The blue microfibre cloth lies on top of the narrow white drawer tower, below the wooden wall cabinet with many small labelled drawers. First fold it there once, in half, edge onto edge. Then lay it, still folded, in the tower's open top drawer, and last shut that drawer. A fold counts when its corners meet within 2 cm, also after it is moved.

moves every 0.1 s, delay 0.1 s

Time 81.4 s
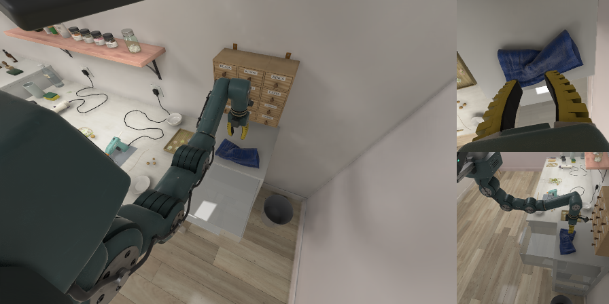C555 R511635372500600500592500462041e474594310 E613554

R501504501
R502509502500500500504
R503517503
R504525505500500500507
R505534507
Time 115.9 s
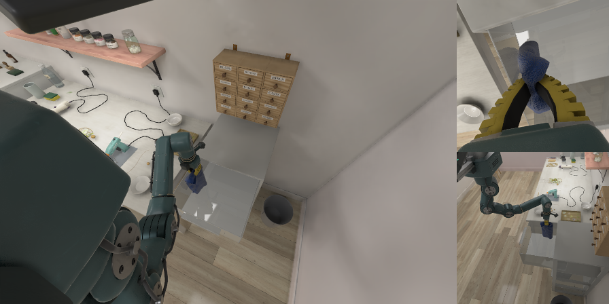C555 R459669342500600500592500462005e453615267 E613554

hold
hold
hold
hold
hold
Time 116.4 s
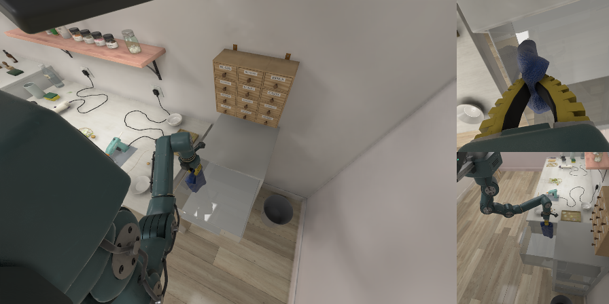C555 R459669342500600500592500462005e453615267 E613554

hold
hold
hold
hold
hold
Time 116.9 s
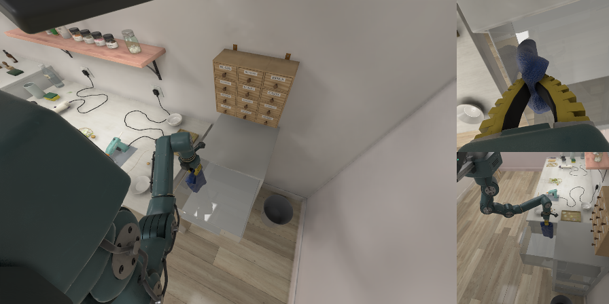C555 R459669342500600500592500462005e453615267 E613554

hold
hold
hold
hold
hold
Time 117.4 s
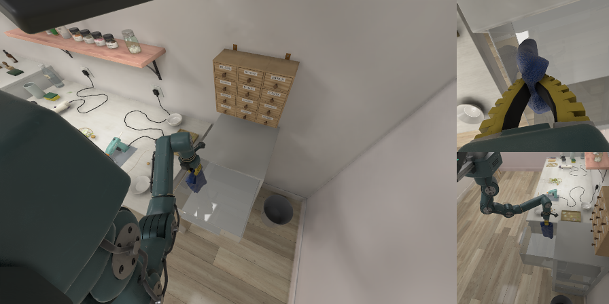C555 R459669342500600500592500462005e453615267 E613554

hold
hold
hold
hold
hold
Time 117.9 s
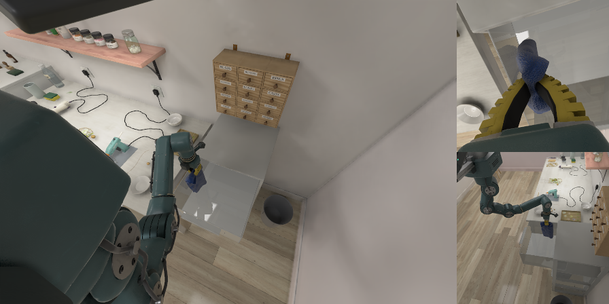C555 R459669342500600500592500462005e453615267 E613554

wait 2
R503503499
R506508497
R512515493
R517519491
R522522489
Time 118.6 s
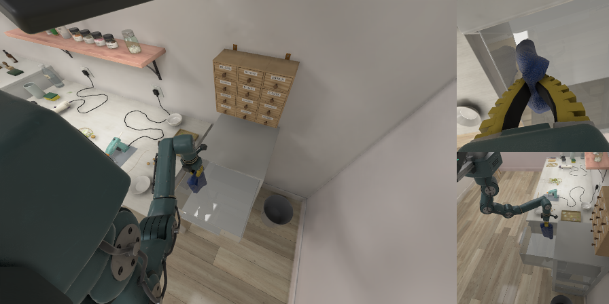C555 R462673340500600500592500462005e454617265 E613554

R525522489
R528522488
R530522487
R531522487
R531522488
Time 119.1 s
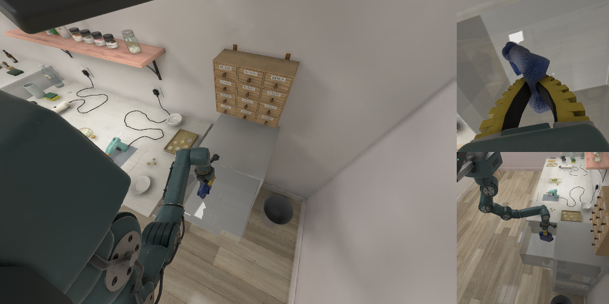C555 R477685333500600500592500462005e456619262 E613554

R530523488
R529524488
R529526488
R528526489
R528526489
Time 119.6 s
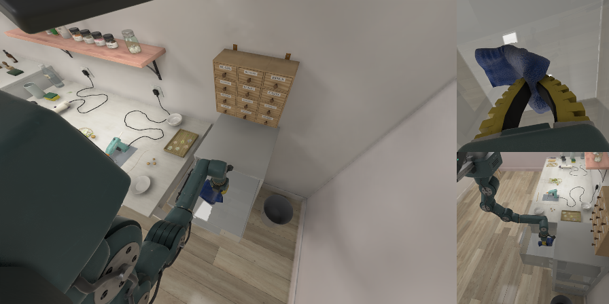C555 R493699327500600500592500462005e458622264 E613554

R527525489e509499510
R523522491
R519519492
R517518493
R516516493
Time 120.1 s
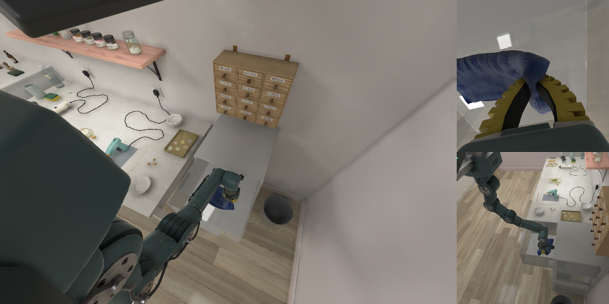C555 R506712321500600500592500462005e463623269 E613554

R516515494
R515515494
R512512496
R508508497500500500526
R504504498
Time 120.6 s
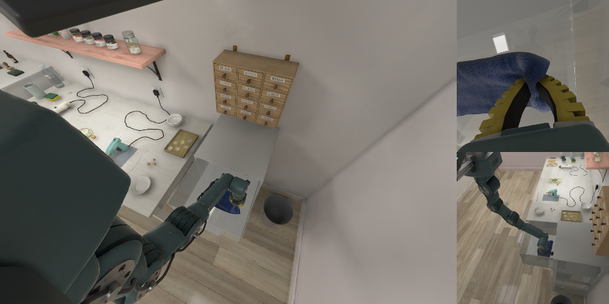C555 R513720319500600500592500462005e467624273 E613554

hold
hold
R500499500
R500495500
R500490500500500500503
